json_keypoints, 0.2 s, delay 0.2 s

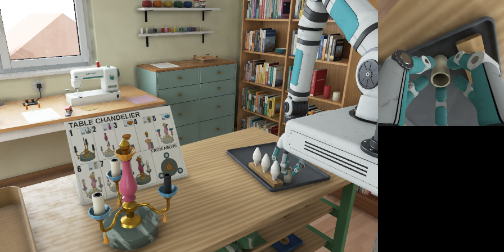R 420 -107 59, 0 0 -100, 100 6 0, 39, tips 0 -28 146, 26 -8 146, 16 22 146, -16 22 146, -27 -9 146. Base. Camera -332 748 628, 82 -46 -34, -49 -87 -1
{"arm": {"points": [419.6, -107.7, 179.5, 390.1, -108.9, 59.5, 449.2, -105.4, 59.5], "thumb": [0.0, -27.7, 146.3], "index": [26.1, -8.3, 145.9], "middle": [16.4, 22.2, 146.1], "ring": [-16.1, 22.2, 146.3], "little": [-26.6, -9.0, 146.2]}, "base": [0.0, 0.0, 0.000]}

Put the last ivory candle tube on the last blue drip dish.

{"arm": {"points": [419.4, -107.7, 170.5, 392.6, -108.9, 50.5, 446.7, -105.7, 50.6], "thumb": [0.0, -23.5, 145.1], "index": [22.0, -6.9, 144.6], "middle": [13.3, 18.6, 144.7], "ring": [-13.2, 17.3, 144.4], "little": [-21.4, -7.0, 144.7]}, "base": [-0.1, -0.1, 0.000]}
